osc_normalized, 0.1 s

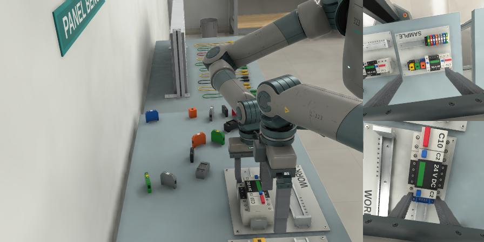R 417 -64 36, 0 3 -100, 98 -17 0, 61. L 483 276 247, 0 0 -100, 17 98 0, 128. Base. Camera 766 928 834, -13 -87 -47, -98 18 -6

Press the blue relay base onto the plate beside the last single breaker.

[0.000, 0.004, -0.043, 0.000, 0.000, 0.000, 0.20, -0.004, 0.001, 0.002, 0.000, 0.000, 0.000, -1.00, 0.000, 0.000, 0.000]
